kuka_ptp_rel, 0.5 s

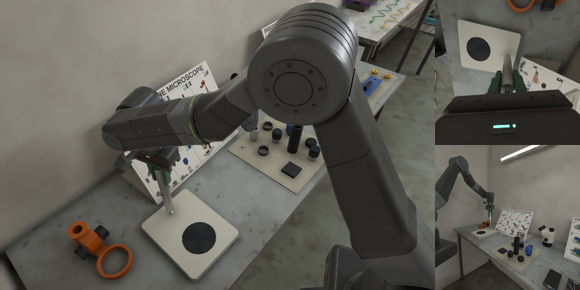R joints 4 44 72 0 64 -87, 620 -108 974, 0 0 -100, 99 -12 0, 25. Torso joints 472. Base. Camera 312 274 1564, 25 -65 -72, -94 -33 -3

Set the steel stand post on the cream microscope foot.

PTP_REL {A1 0.06, A2 0.27, A3 0.00, A4 0.01, A5 -0.23, A6 -0.26}
GRIP(0.0)
